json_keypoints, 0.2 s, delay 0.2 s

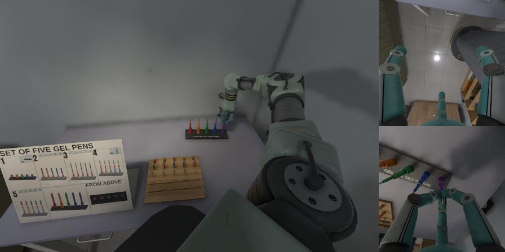R 407 -676 111, 0 0 -100, -79 -61 0, 2, tips 0 -9 146, 9 3 146, -7 5 146. L 359 269 369, 0 0 -100, 0 -100 0, 142, tips 0 82 147, 71 -41 147, -71 -41 147. Base. Head -45 42. Camera 84 -59 669, 52 -52 -67, -71 -71 0
{"right": {"points": [406.7, -676.0, 230.6, 416.0, -669.5, 110.6, 398.2, -683.2, 110.6], "thumb": [0.0, -9.0, 145.8], "index": [9.2, 3.0, 145.9], "middle": [-7.1, 5.5, 145.6]}, "left": {"points": [359.0, 268.4, 489.3, 358.8, 187.9, 368.9, 359.5, 350.0, 369.7], "thumb": [0.0, 82.0, 146.6], "index": [71.1, -41.0, 146.5], "middle": [-71.1, -41.0, 146.5]}, "base": [0.0, 0.0, 0.000], "head": [-0.783, 0.734]}

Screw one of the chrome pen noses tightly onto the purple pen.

{"right": {"points": [403.9, -679.1, 228.4, 412.0, -668.6, 108.4, 394.1, -689.6, 108.5], "thumb": [0.0, -12.5, 146.2], "index": [12.2, 4.2, 146.0], "middle": [-10.1, 6.9, 145.8]}, "left": {"points": [358.9, 267.7, 489.5, 358.7, 187.3, 369.1, 359.4, 349.4, 369.9]}}
